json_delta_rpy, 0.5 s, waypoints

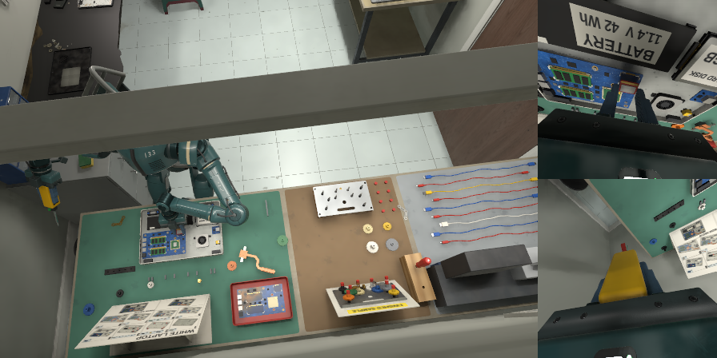R 340 -288 351, 58 -8 -81, 14 99 0, 42. L 335 136 50, 34 8 -94, -26 97 -1, 29. Base. Camera 659 643 1529, -39 -9 -92, -14 99 -3

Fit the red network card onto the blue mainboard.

{"right": {"position": {"x": -0.3, "y": 0.1, "z": 0.9}, "grip": 0.29}, "left": {"position": {"x": 0.9, "y": -0.9, "z": -11.7}, "rotation": {"roll": 0.4, "pitch": 0.3, "yaw": 0.0}, "grip": 0.22}}
